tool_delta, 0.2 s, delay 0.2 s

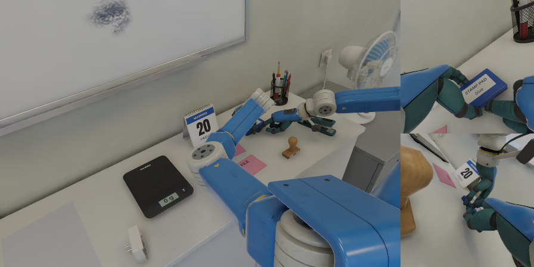R 231 664 795, -25 96 11, -89 -27 37, 0, tips 33 78 94, 29 109 122, 6 40 64. L 127 641 830, 13 98 13, 55 4 -83, 65, tips 15 -7 124, 21 -87 125, 4 -87 125. Camera 656, -6 62 78, 100 10 0

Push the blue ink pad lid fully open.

R497507489t500500500i499502499m500500501 L500499502500500500485t503456489i500529496m500517497
